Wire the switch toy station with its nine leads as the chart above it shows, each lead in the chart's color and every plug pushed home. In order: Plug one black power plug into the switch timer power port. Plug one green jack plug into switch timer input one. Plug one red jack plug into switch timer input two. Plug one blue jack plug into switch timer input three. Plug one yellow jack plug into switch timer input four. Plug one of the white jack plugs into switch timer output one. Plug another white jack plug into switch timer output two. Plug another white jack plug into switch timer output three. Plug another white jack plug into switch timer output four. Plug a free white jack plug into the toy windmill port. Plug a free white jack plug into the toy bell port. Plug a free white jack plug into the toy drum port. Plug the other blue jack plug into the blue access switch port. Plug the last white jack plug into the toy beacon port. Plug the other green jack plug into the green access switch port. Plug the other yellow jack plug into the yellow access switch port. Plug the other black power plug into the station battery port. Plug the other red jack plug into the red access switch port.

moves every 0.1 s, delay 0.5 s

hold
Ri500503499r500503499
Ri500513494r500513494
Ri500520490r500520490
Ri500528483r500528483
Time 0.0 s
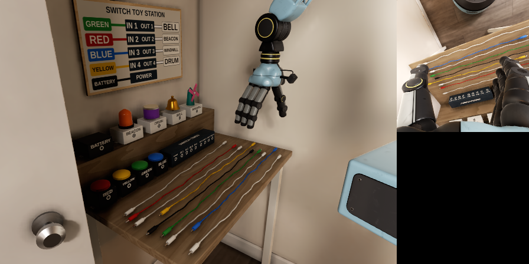C521 R557565454500600499415500447152t500408676i530590678m500590678r470590678e606409396

Ri500522485r500522485
Ri500512491r500512491
Ri500506495r500506495
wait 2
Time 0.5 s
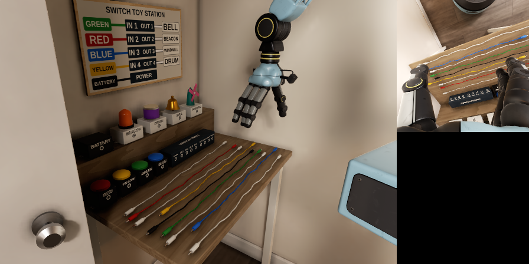C521 R557565454500600499415500447152t500408676i530606671m500590678r470606671e606409396

R496498500500501500500t500504500m500497500
R491494500500502500500t500507500m500493500
R480488500500504501500t500510500m500490500
R468481500499506501500t500510499m500490499
R459476500499508501500t500510499m500490499
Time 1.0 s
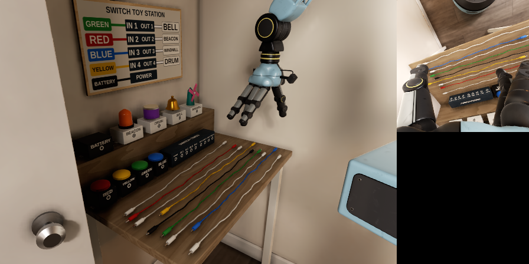C521 R557565454500600499415500447152t500407676i530623658m500590678r470623658e606409396

R454473500499509501500t500508500m500490500
R453472500500510502500t500507500m500490500
R453471501500510502500t500506500m500489500
R455473501500509502500t500507500m500489500
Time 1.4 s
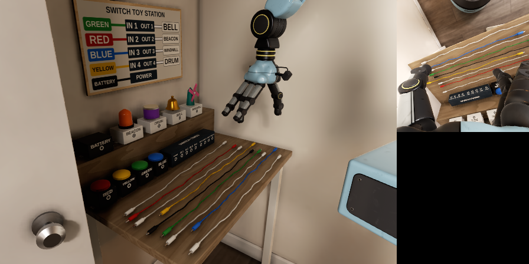C521 R549560454499600499413499451138t500418676i530623658m500579678r470623658e603408395

R457475500499509502500t500507500m500489500
R466480500499507502500t500508500m500489500
R476486500500505501500t500508500m500488500
R487492500500503501500t500509499m500488497
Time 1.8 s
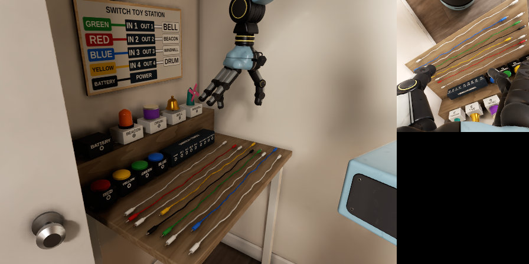C521 R530549455497600499407497464116t500427676i530623658m500566678r470623658e596406392

Rt500509500m500488492
Rt500509500m500489488
Rt500509500m500490485
Rt500509500m500490490
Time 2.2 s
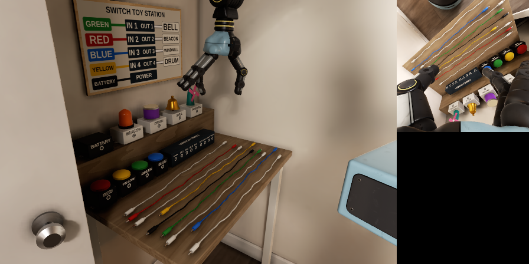C521 R516541455496600499404495474095t500435676i530623658m500553678r470623658e590407391

Rt500510496m500490495 B501500496
Rt500511491m500490499 B503500486
Rt500511486m500490499 B505500470
R502500502t500510485m500494499 B508500454
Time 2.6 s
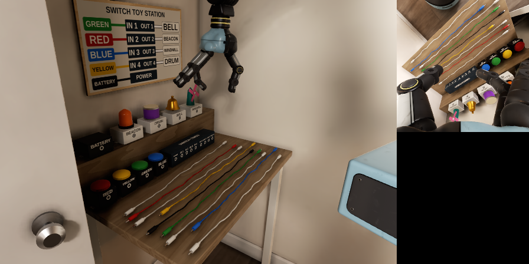C521 R514540455495600499403495475072t500443676i530623658m500539668r470623658e590407391

Rt500510490m500495500 B510499442
R502500502t500508495 B512499435
Rt500507499 B513499432
Rt500506500 B513499433
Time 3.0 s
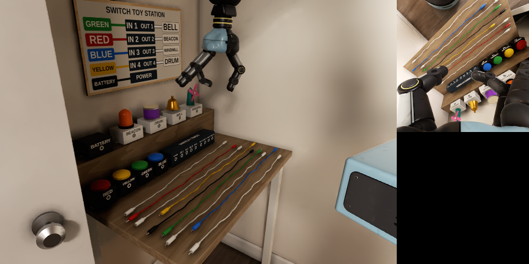C521 R519540459495600499402495479043t500458668i530623658m500525660r470623658e592407392

Rt500505501 B511499438
Rt500506500 B509499448
Rt500505500 B507500461
R498500499t500500499m500499500 B504500477
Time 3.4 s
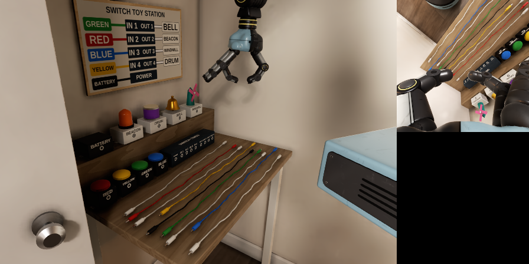C521 R546540479495600500400495496028t500469657i530623658m500520660r470623658e605407400

Rt500503498i500499500m500493497r500499500 B505500491
R498500498t500502500i500501499m500500499r500501499 B515500499
R499500500t500503499m500497498 B530500501
Rt500502501i500505496m500503501r500505496 B545500501
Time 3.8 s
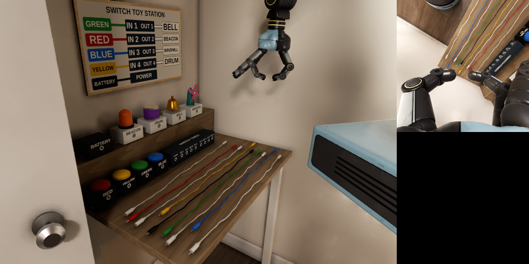C521 R571540492494600500401494511022t500475658i530623658m500520660r470623658e617407405

B554500501
Ri500502498r500502498 B556500501
B552500501
B542500501
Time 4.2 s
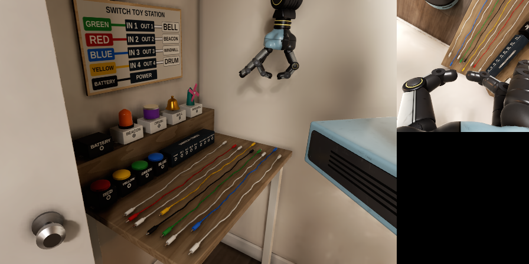C521 R572539497494600501401494513017t500477657i530621660m500517659r470621660e617406410

R500499499 B527500501
hold
hold
hold
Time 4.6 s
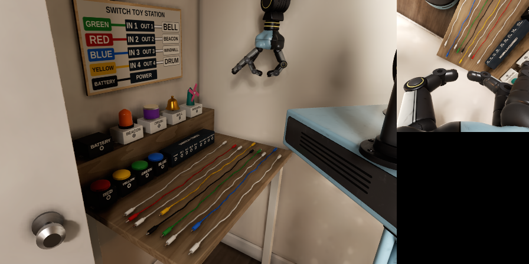C521 R568540517495600501401495513017t500478658i530624657m500519659r470624657e614407427

hold
hold
hold
hold
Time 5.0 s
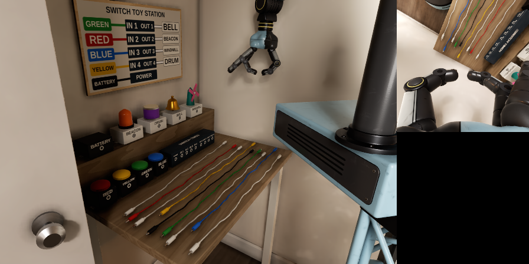C521 R566540526495600500401495513017t500478658i530624657m500519659r470624657e612407439

R500502500
R500507500e500507500
R500513500e500514500
R500519500e500520499
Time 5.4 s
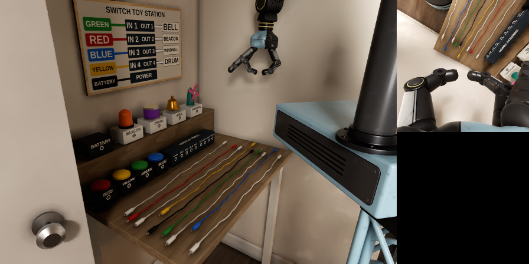C521 R566540526495600501401495513017t500478658i530624657m500519659r470624657e612407439

R500523500e500522500
R500528500e500524502
R500527500e500524503
R500524500e500522501
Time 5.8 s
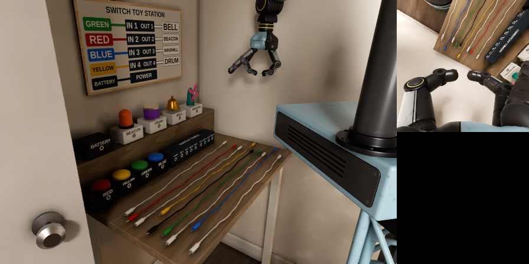C521 R566543526495600501401495513017t500478658i530624657m500519659r470624657e612409439

R500520500e500521499
R500520500e500521499
R500521500e500522500
R501522500e500522500
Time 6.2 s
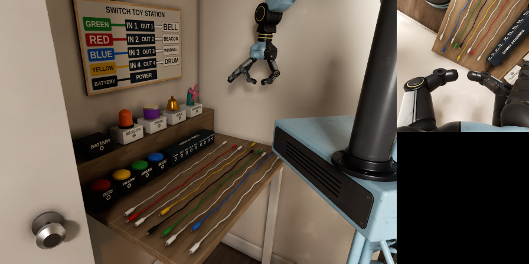C521 R566553526495600500401495513017t500478658i530624657m500519659r470624657e612419440

R501521499e500522499
R500521500e500522499
R500522500e500522500
R500522500e500522500
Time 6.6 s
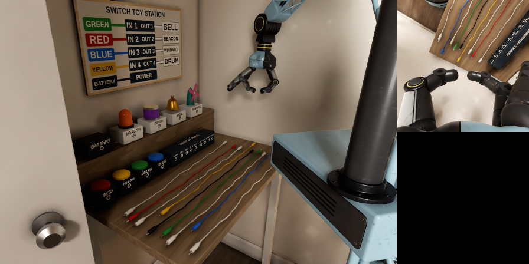C521 R566561526495600501401495513017t500478658i530624657m500519659r470624657e612426440

R500523500e500522500
R500522500e500522500
R500521500e500522500
R500521500e500522500
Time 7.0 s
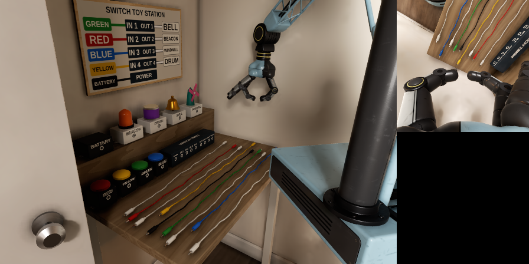C521 R566571526495600501401495513017t500478658i530624657m500519659r470624657e612437439

R500521500e500522500
R500519500e500521498
R500513500e500517497
R500506499e500510497
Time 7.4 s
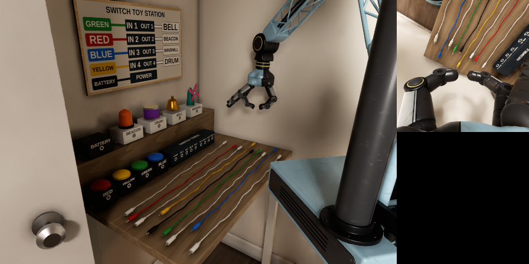C521 R566579526495600501401495513017t500478658i530624657m500519659r470624657e612444440

hold
hold
R500502500
R500504500500502500500t500498500m500502501
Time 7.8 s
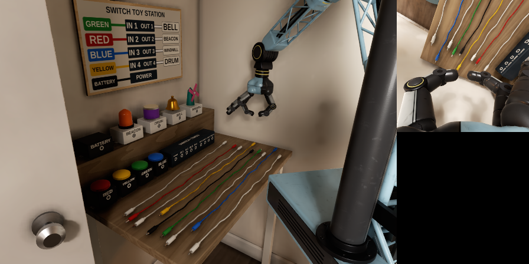C521 R566588526495600501401495513017t500478658i530624657m500519659r470624657e612454439

R500506501500505500500
R500510501500510500500
R500515501500513500500m500501500
R499518500500516499500
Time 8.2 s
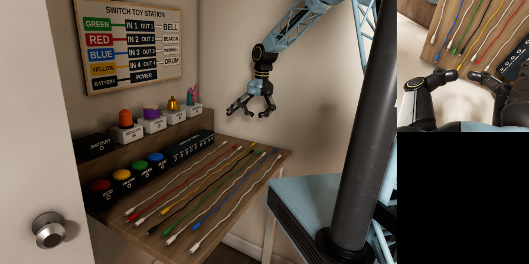C521 R566588526495600501401495513017t500478658i530624657m500519659r470624657e612455438

R500519501500518499500
R500520501500518500500
R500520502500518500500
R500521502500518499500
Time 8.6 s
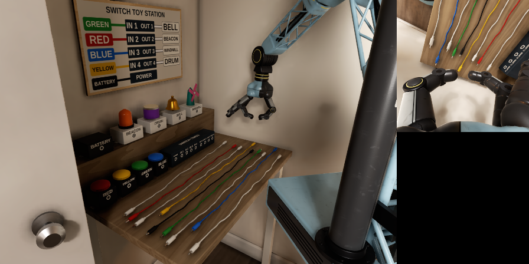C521 R566592526495600501403495525021t500477658i530624657m500521660r470624657e610456440

R499521501500518499500
R500523501500518500500
R501525501500518500500
R501528501500517500500
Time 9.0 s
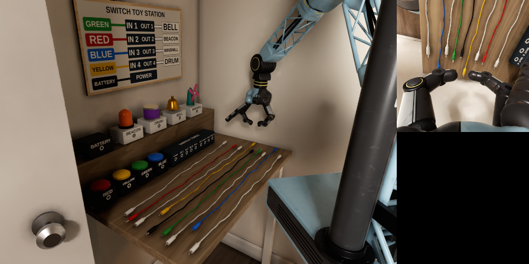C521 R566600527496600502413496549021t500477658i530624657m500521660r470624657e606458443

R499529501500515499500
R500523501500511499500
R500515501500507500500
hold
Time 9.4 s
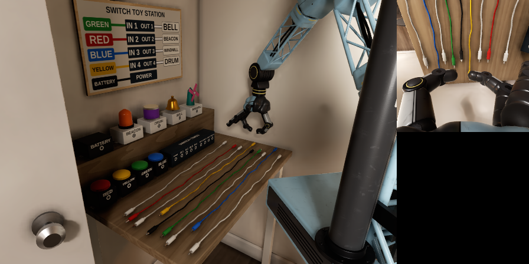C521 R566610528497600502429497570021t500477658i530624657m500521660r470624657e601462448

R500502500500501500500
hold
hold
R499502499t500501500m500499500
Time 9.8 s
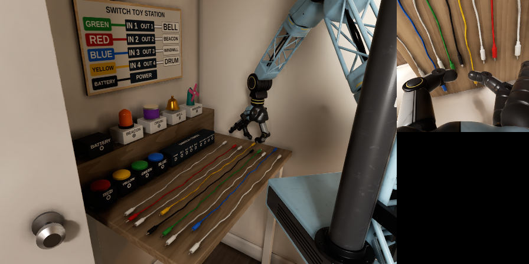C521 R566619528498600502441498581021t500477658i530624657m500521660r470624657e597466452

R498506497501499500500
R495512494500497500500
R493516491500495500500
R494519492500495500500
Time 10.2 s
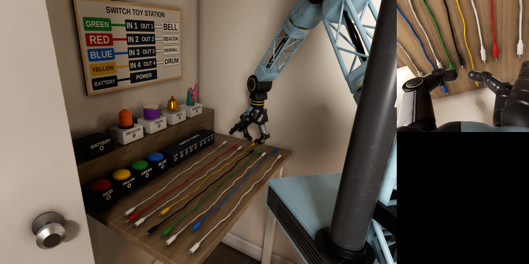C521 R566620528499600502442498582021t500477658i530624657m500521660r470624657e597467453

R495519494
R498517497500499500500
R499514499
R500509499
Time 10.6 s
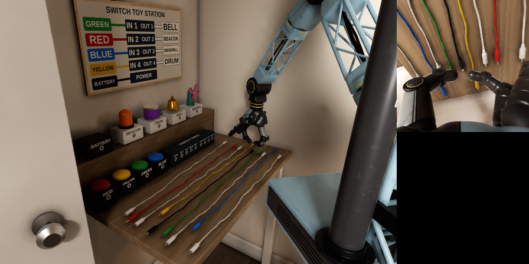C521 R564624526498600502439498579020t500477658i530624657m500520660r470624657e596468454

R500505500
hold
R500502500
hold
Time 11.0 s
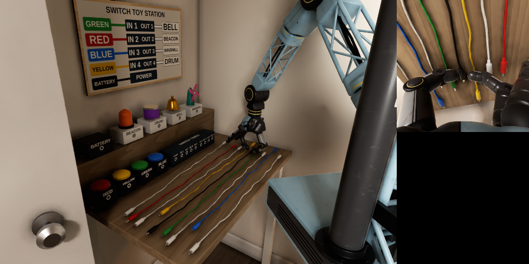C521 R563631524498600502437498578019t500477658i530624657m500520660r470624657e594471457

hold
hold
hold
R500499500t500501501m500498500
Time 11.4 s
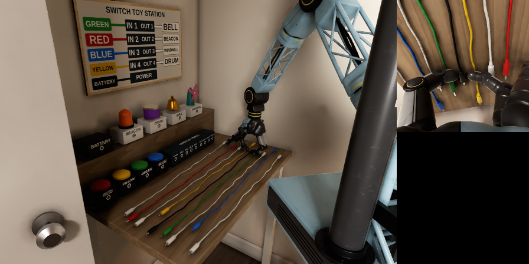C521 R563632524499600502437498578019t500478657i530624657m500520660r470624657e594472458

R500497500t500504501m500495500
Rm500495500
Rt500505500m500495500
Rt500504500m500495500
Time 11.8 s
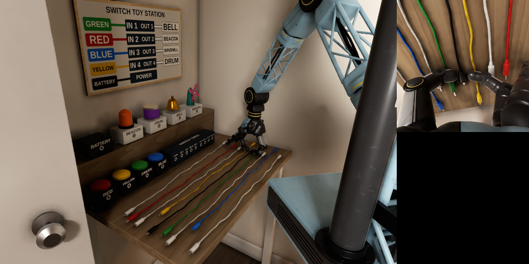C521 R563632524499600502437498578019t500478657i530624657m500520660r470624657e594472458

Rt500504500m500495500
Rt500504500m500495500
Rt500503498i500499501m500494497r500499501
R500500500t500503497i500497502m500494496r500497502
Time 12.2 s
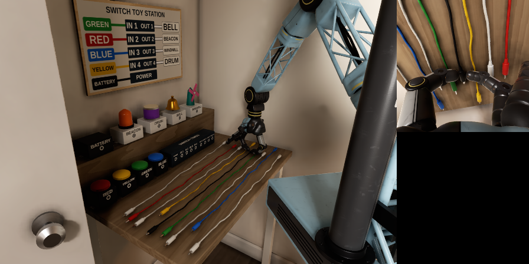C521 R563631524498600502437498578011t500481658i530624657m500515660r470624657e594471457

R500499500t500504497i500495504m500493496r500495504
R500498500i500495504m500493496r500495504
R500494500500499500500t500505498i500496504m500492496r500496504
R500489500500498501500t500505497i500496503r500496503
